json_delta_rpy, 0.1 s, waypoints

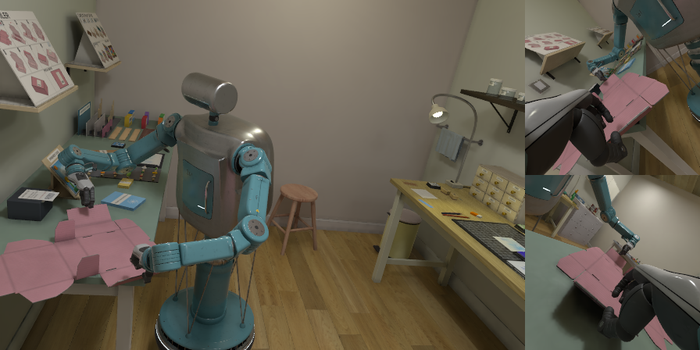R 498 -175 848, 3 31 -95, 9 95 31, 12, tips 17 27 105, 18 65 108, 6 43 74. L 536 272 849, -2 -32 -95, 7 94 -32, 12, tips 17 -28 105, 17 -65 108, 6 -43 74. Base. Camera 1068 1161 1570, -70 -63 -34, -70 69 16

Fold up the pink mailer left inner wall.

{"right": {"position": {"x": 1.3, "y": 15.6, "z": 6.0}, "rotation": {"roll": 1.1, "pitch": 0.2, "yaw": 0.3}, "grip": 0.09, "thumb": {"thumb_x": -0.2, "thumb_y": 4.8, "thumb_z": -1.2}, "index": {"index_x": -0.1, "index_y": 0.2, "index_z": 0.1}, "middle": {"middle_x": -0.1, "middle_y": -0.2, "middle_z": -0.7}}, "left": {"position": {"x": 0.1, "y": -17.0, "z": 6.0}, "rotation": {"roll": -1.0, "pitch": 0.2, "yaw": -0.3}, "grip": 0.08, "thumb": {"thumb_x": 0.0, "thumb_y": -4.5, "thumb_z": -0.5}, "index": {"index_x": 0.2, "index_y": -0.3, "index_z": 0.2}, "middle": {"middle_x": 0.0, "middle_y": 0.0, "middle_z": 0.6}}, "base": {"forward": 0.0, "left": 0.6, "turn_left": 0.0}}
